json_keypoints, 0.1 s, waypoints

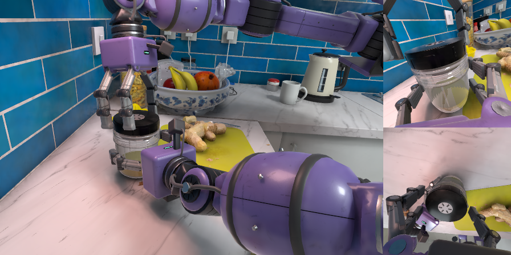R 722 75 128, -13 19 -97, -39 -91 -13, 112. L 723 74 55, 61 -77 -17, -79 -62 -1, 98. Camera 605 585 338, 0 -92 -39, -100 -3 7
{"right": {"points": [738.5, 52.2, 244.6, 748.3, 135.6, 136.3, 696.5, 14.9, 119.6]}, "left": {"points": [649.5, 167.2, 75.6, 676.0, 37.8, 54.3, 769.2, 110.8, 55.7]}}

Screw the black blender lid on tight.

{"right": {"points": [728.1, 68.1, 249.2, 742.5, 139.0, 132.8, 703.6, 12.6, 126.3]}, "left": {"points": [649.5, 166.3, 75.1, 680.8, 40.6, 54.5, 764.3, 106.0, 54.9]}}
